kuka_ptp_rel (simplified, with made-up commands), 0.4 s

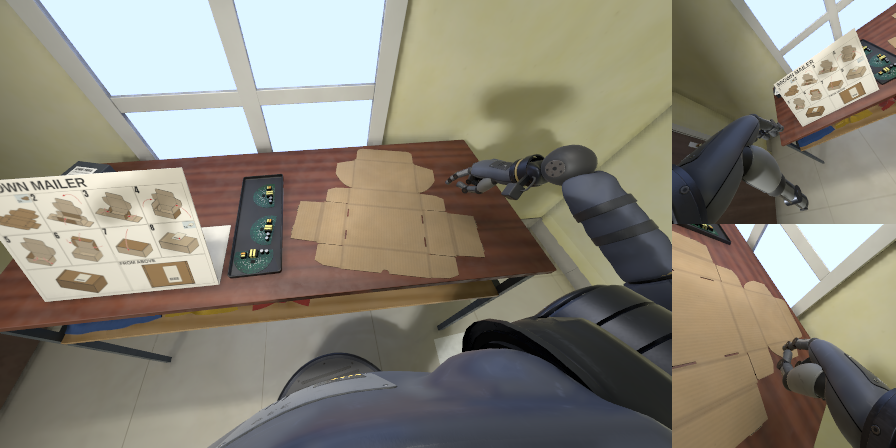R joints -23 60 32 110 71 -62 -16, 443 -494 936, 10 -7 -99, 96 27 8, 0, tips 33 78 94, 29 110 122, 5 40 64, -10 37 58, -22 37 54. L joints 85 130 -47 101 117 -93 -18, 191 587 1233, 0 0 -100, -100 0 0, 96, tips 15 12 123, 21 -106 124, 4 -106 125, -13 -107 122, -28 -104 102. Torso joints 706. Base. Head -16 54. Camera 120 -20 1407, 56 -16 -81, -28 -96 0

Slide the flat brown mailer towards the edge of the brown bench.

R: PTP_REL {A1 -4.12, A2 0.83, A3 5.63, A4 -0.43, A5 3.38, A6 -4.38, A7 3.51}
L: PTP_REL {A1 -0.09, A2 -0.05, A3 0.14, A4 -0.09, A5 0.02, A6 -0.07, A7 0.02}
